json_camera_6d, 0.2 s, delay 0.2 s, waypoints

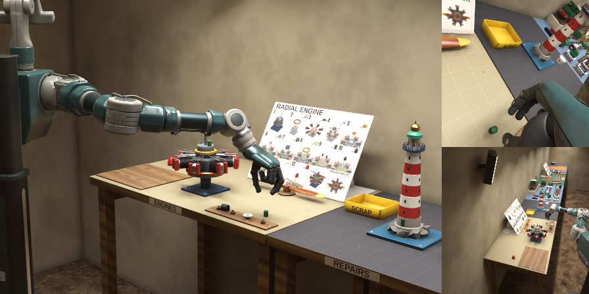R 134 125 1942, -2 98 21, 96 7 -25, 27, tips 14 25 124, 23 68 125, 6 68 125, -10 40 66, -21 39 60. Base. Camera 1433, 0 -98 -22
{"arm": {"position": [0.134, 0.125, 1.942], "rotation": [0.264, -0.202, 0.943, 0.964, 0.071, -0.255], "gripper": 0.027, "thumb": [0.014, 0.025, 0.124], "index": [0.023, 0.068, 0.125], "middle": [0.006, 0.068, 0.125], "ring": [-0.010, 0.040, 0.066], "little": [-0.021, 0.039, 0.060]}, "base": [0.000, 0.000, 0.000]}

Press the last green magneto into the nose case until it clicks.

{"arm": {"position": [0.136, 0.166, 1.951], "rotation": [0.256, -0.203, 0.945, 0.967, 0.068, -0.247], "gripper": 0.027, "thumb": [0.015, 0.025, 0.124], "index": [0.023, 0.068, 0.125], "middle": [0.006, 0.068, 0.125], "ring": [-0.010, 0.040, 0.066], "little": [-0.021, 0.039, 0.060]}, "base": [0.000, -0.001, 0.000]}
